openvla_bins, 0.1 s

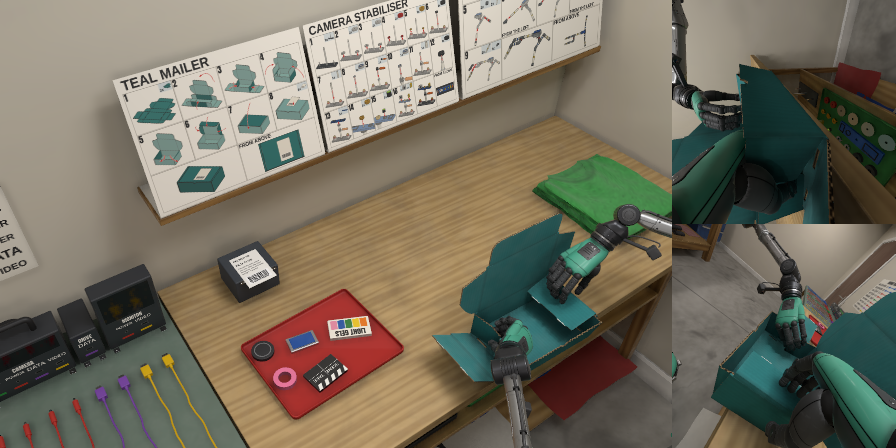R 556 165 1456, -13 78 61, -85 23 -48, 46, tips 15 17 124, 21 78 125, 4 78 124, -13 77 121, -27 79 109. L 372 271 1419, -34 3 94, -89 32 -33, 0, tips 16 -36 124, 21 -51 126, 4 -49 125, -12 -48 121, -27 -55 109. Base. Camera 2019, -2 -75 -66

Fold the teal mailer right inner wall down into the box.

126 123 122 128 128 128 82 128 128 128 128 128 128 128 128 128 128 128 128 128 128 128 128 128 128 128 128 128 0 128 128 128 128 128 128 128 128 128 128 128 128 128 128 128 128 128 128
